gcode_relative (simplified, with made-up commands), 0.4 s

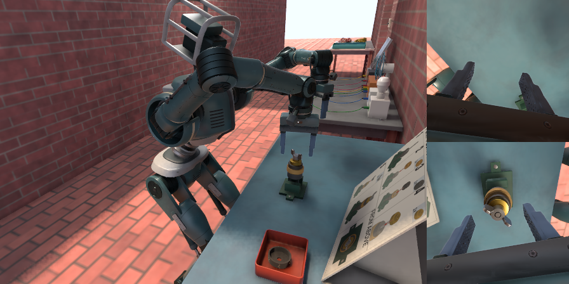R 415 -45 150, 0 0 -100, -97 -24 0, 75. L 404 245 188, 1 -1 -100, 79 -61 1, 69. Base. Camera 619 -831 544, -50 76 -41, 85 53 -5

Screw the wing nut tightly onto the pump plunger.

T1 G91 G1 X-2.1 Y-13.5 Z73.8
